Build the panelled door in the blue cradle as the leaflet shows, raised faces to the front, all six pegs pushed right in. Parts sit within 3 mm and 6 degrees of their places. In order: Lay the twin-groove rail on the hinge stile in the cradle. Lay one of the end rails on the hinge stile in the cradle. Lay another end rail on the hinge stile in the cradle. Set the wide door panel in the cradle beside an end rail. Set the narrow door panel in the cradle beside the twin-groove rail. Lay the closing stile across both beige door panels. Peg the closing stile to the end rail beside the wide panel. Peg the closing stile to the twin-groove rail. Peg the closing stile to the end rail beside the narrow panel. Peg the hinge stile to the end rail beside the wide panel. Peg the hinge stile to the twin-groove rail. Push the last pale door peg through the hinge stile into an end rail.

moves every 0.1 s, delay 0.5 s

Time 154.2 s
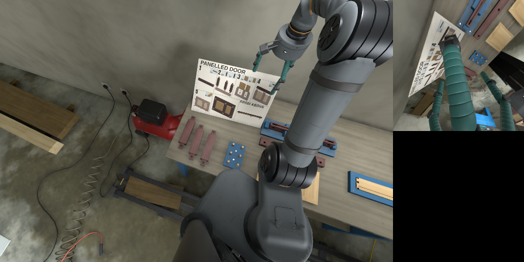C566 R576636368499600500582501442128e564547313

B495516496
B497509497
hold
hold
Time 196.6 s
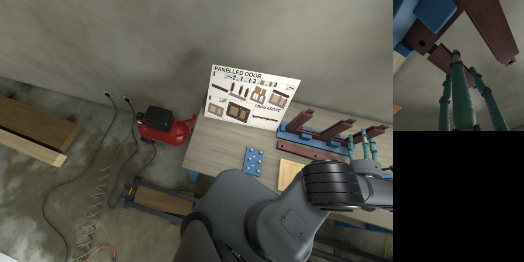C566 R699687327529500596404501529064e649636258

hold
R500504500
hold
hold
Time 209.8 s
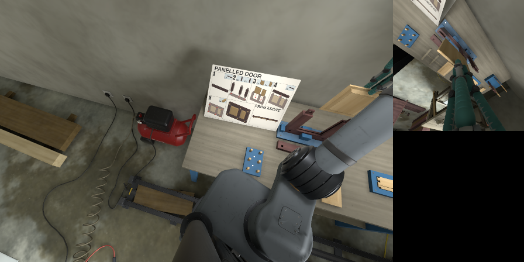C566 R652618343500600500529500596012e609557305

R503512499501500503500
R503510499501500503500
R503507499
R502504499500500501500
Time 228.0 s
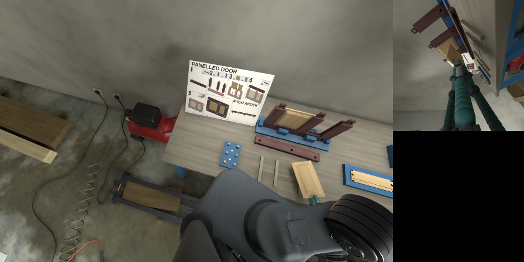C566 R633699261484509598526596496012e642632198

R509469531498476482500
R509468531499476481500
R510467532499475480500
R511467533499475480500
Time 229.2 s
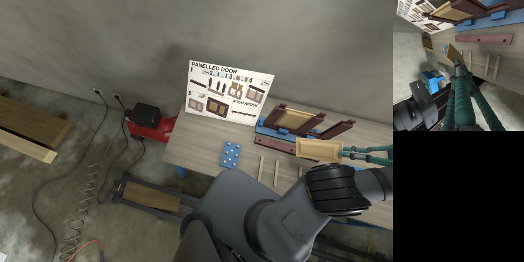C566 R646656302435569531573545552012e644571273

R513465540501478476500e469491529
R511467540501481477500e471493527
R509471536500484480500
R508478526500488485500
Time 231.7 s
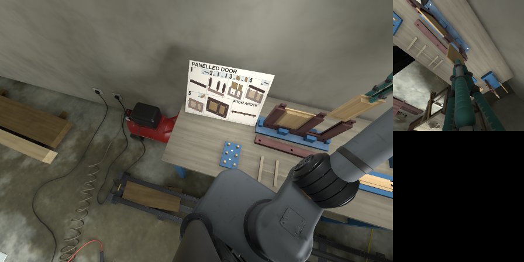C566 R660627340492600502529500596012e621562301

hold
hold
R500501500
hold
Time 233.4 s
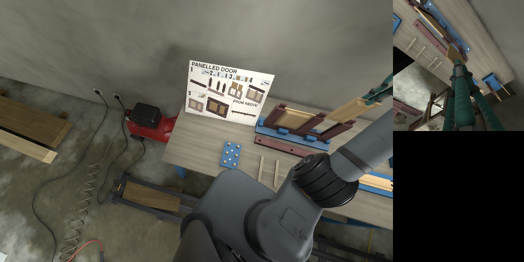C566 R661631340491600503529500596012e622563301

R500502500
hold
hold
hold
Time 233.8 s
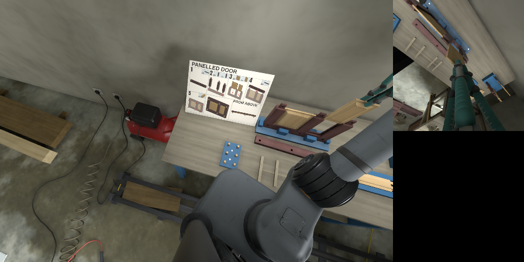C566 R661633340491600503529500596012e622563301

R499502501500500499500
R497505501499500498500
R494509502499500497500
R493513502499500496500
R493518502499500496500
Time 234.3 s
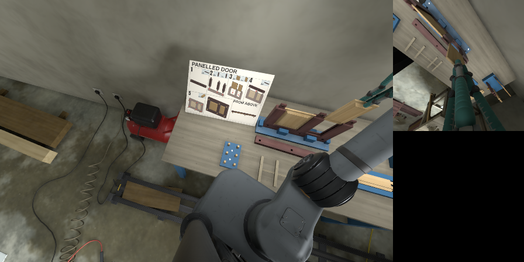C566 R661634340491600503529500596012e621563301

R494523502499500497500
R497532501499500498500
R499538500
R499540500
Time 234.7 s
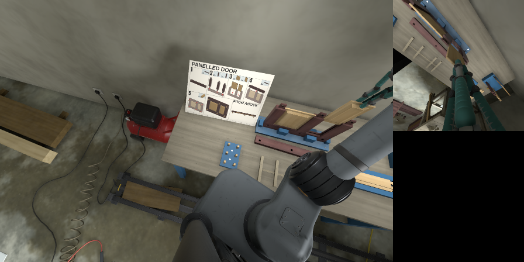C566 R659638341495600502529500596012e617560302

R499539500
R499533500
R500525500
R500518500
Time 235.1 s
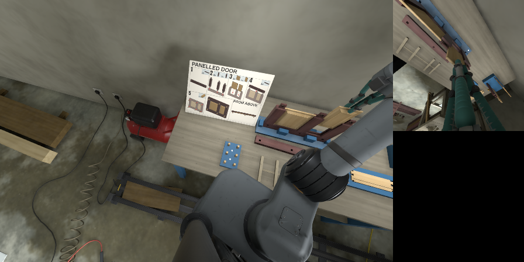C566 R657651341499600500529500596012e615561305

R500513500
R499509500
R500505500
hold
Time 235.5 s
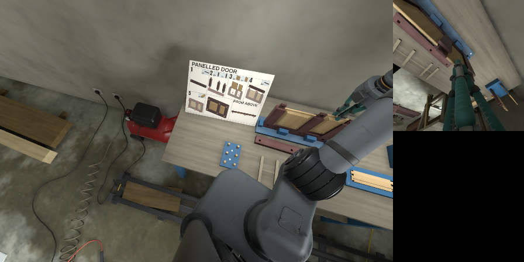C566 R657666341499600500530500596012e618566308

R500502500
hold
hold
R500501499
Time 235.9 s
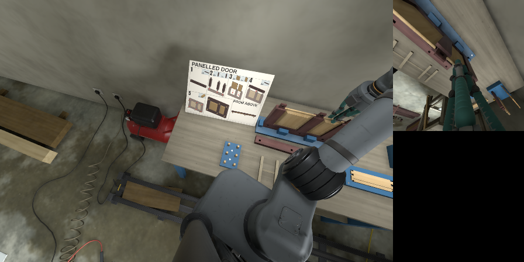C566 R657670341499600500529500596012e619568309

R500500499500500500515
hold
hold
hold
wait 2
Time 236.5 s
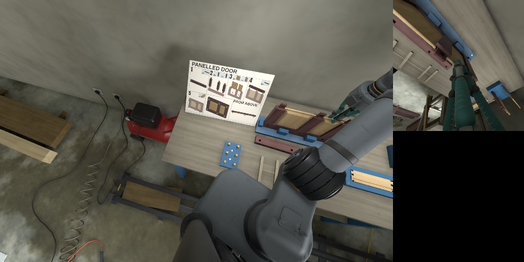C566 R657670341499600500529500596012e619568308

R500498500500500500503
R500493500
R500486500
R500475498e492491496
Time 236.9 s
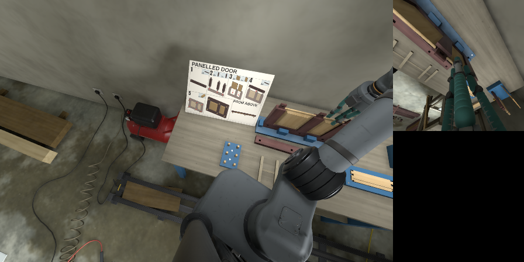C566 R657670341499600500529500596027e619568308

R497469494499500501540
R488474482498501501540
R480488470498501502540
R473509466498501502540
R468529469497502502537
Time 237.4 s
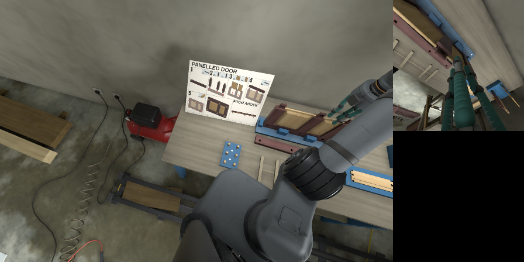C566 R657666341499600500529500596030e617565307

R466544480
R466551491
R465556499500500499500
R465556503501500498500
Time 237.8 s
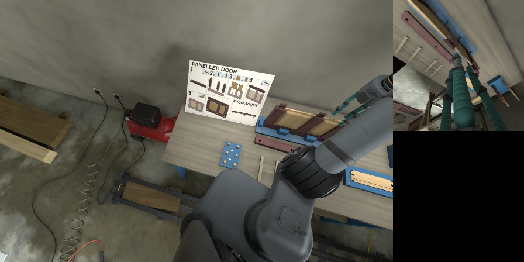C566 R651658332498600499530502595053e611556301

R467552503502500498500
R472544503502500498500
R479531502502500498500
R487518501
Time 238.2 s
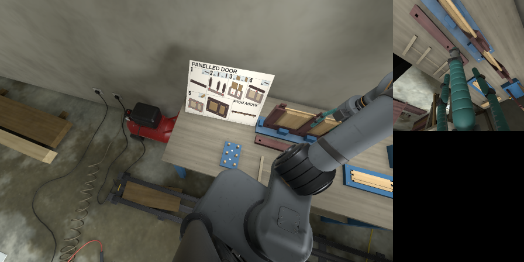C566 R637677325496600497532504595086e609560306

R494508500
hold
hold
hold
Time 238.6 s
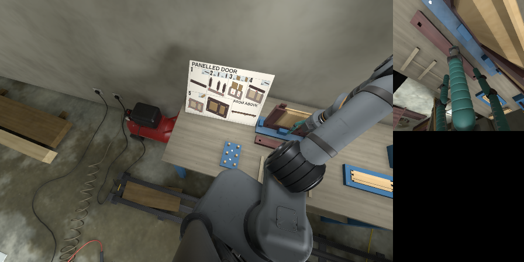C566 R623699326499600499532501595086e608571314

R500506501
R500513501
R500522501
R501527502
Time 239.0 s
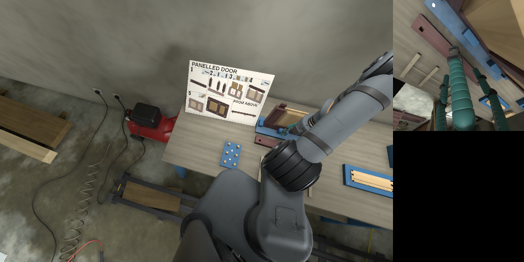C566 R621702326500600500532500595086e608572315

R500527501
R500522500
R500514499501501500500
R500508499501501500464
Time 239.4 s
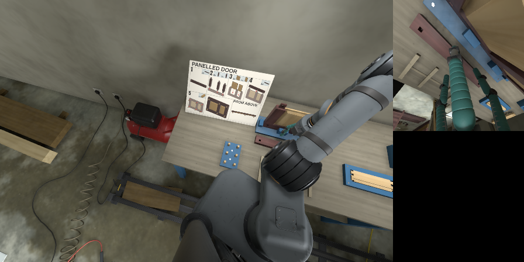C566 R621706326500600500532500595086e610577317

hold
hold
R499500499500500500500
hold
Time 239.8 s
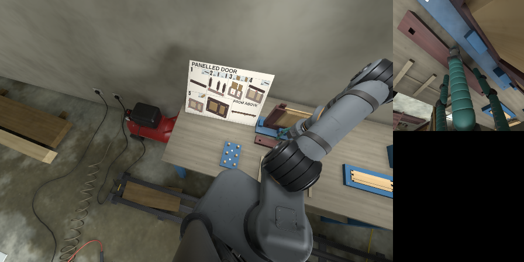C566 R621717327500600500532500595086e613586320

hold
R500500500
hold
R500499500
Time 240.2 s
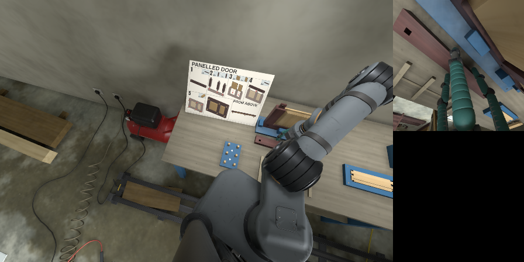C566 R621718326500600500533500594068e613587320

R500495500
R500489500
R498477503501500498500e480480494
R496465506502499495500e466471489
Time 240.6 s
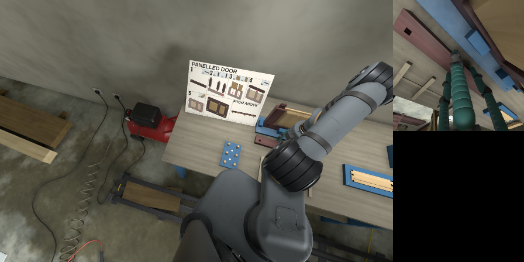C566 R621718326500600500533500594065e613587320

R492454508504499490500e449462484
R491447510507499486500e435462477
R494442508510499485500
R499439503514499485500
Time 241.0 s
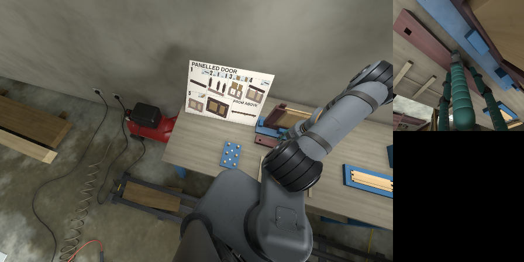C566 R621715326500600500533500594064e610582318

R505439499519499486500
R511440497523498488500
R515445497527497490500
R516451500530496491500e507487459
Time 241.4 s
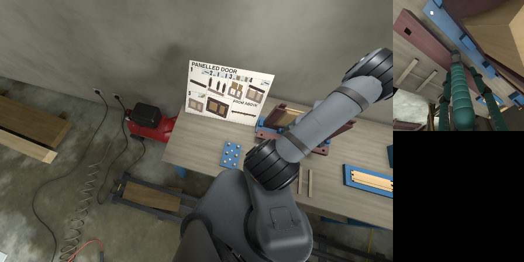C566 R618695330516598510530486594064e586566308

R515460503531495493500e518506462
R514468506532494494500
R514478512534494495500
R516488518536494496500
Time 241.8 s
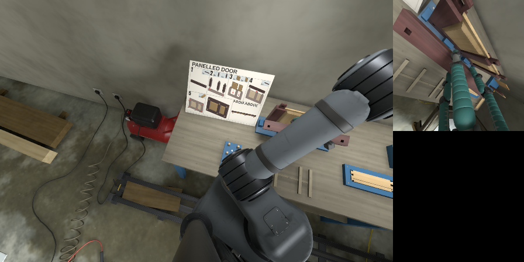C566 R621669330535585539522452585064e574552288

R513498522535494496500e564572487
R509506522531494496500
R504508518523496497500
R501508513515497499500
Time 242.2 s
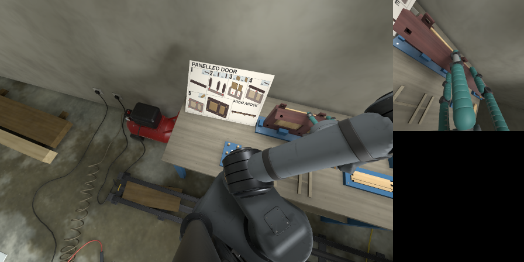C566 R627653331538554575509417555064e587559274

R500505507508499500500
R500503503
hold
hold
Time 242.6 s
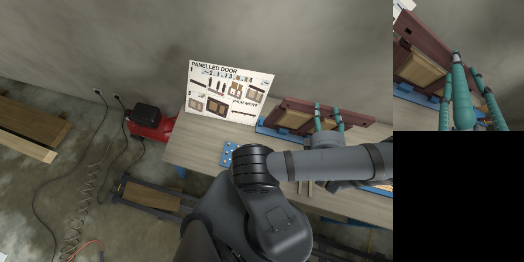C566 R632652340531510595501401510064e608588271

hold
hold
R500499500501500499500
hold
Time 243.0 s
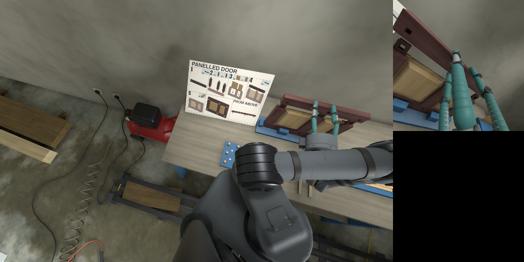C566 R632654343530500595500400500064e611595273

hold
R501501500
R502502500
R502502500501499499500
R501502499
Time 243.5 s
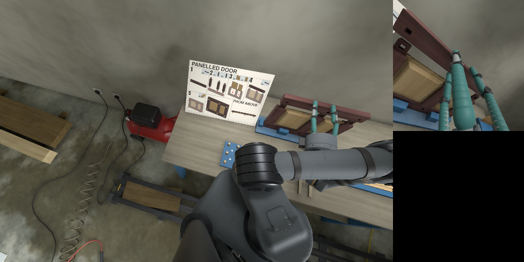C566 R632654343530500595500400500064e611595273

hold
hold
hold
R500499500500500500500
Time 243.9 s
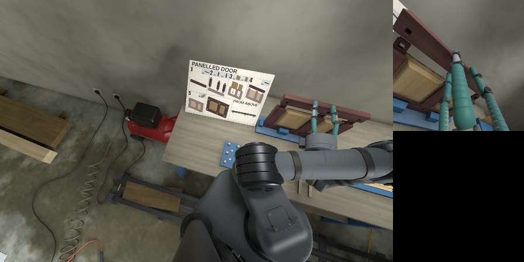C566 R633654343529499596499400499064e612597273

hold
hold
R500500500
hold
R500500500500500500500
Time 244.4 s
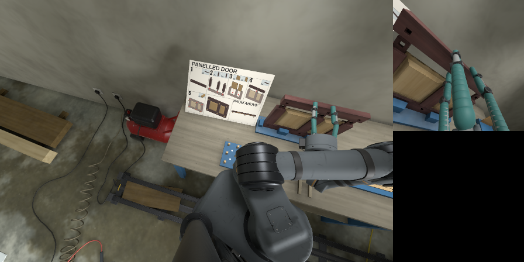C566 R633655343529499596499400499064e612597272

R500501500
R499503500
R499504500500500500500
R500505500
R500505500
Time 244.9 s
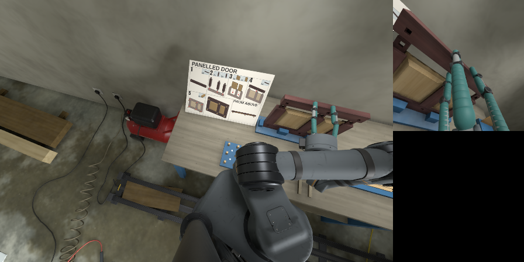C566 R633655343529499596499400499064e612597273

R500505500
R500505500
R500505500
R500505499
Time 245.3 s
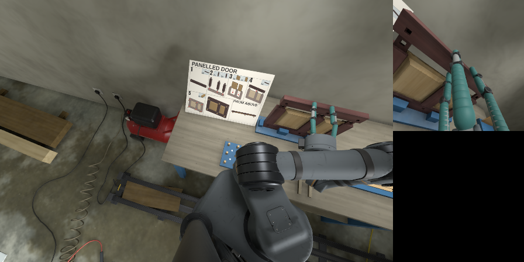C566 R633656343529500596500400500064e612599273

R500506500
R500506500499500500500
R500504500
R499503500
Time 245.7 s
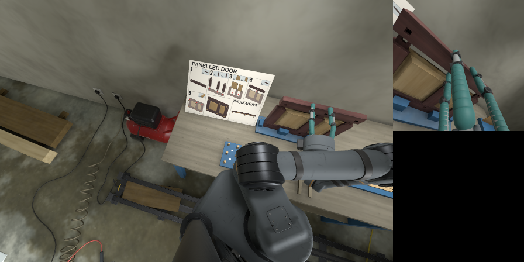C566 R633659343529500596500400500064e613601273

hold
R500500500
hold
hold
